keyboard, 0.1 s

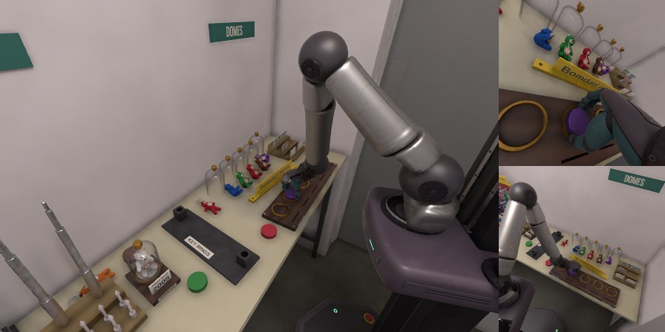R 170 613 761, 10 99 6, -46 -1 89, 53, tips 15 12 124, 24 80 125, 6 80 125, -10 42 58, -22 41 52. Base. Camera 1499, 0 54 84, 100 0 0

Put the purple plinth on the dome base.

> a1 r6 s2 z10 thumb 0 -1 0 index 0 1 0 middle 0 2 0 little 0 -1 1
